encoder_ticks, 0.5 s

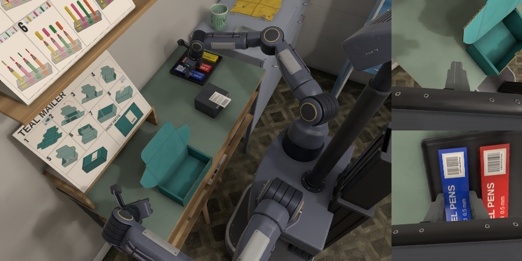R joints 29 66 53 55 -73 68 19, 687 -304 868, 26 0 -97, -2 -100 0, 43. L joints 83 58 96 83 -48 82 -43, 464 406 990, 26 -53 -81, -74 -65 19, 0. Torso joints 499. Base. Camera 100 599 1928, 30 -47 -83, -87 -49 -4
2379,2801,2648,2670,1222,2822,2261,43,2992,2713,3144,2997,1507,2984,1557,0,499,0,0,2048

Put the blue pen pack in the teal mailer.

2364,2722,2701,2679,1256,2912,2224,35,2992,2713,3145,2997,1508,2984,1558,0,498,0,0,2048
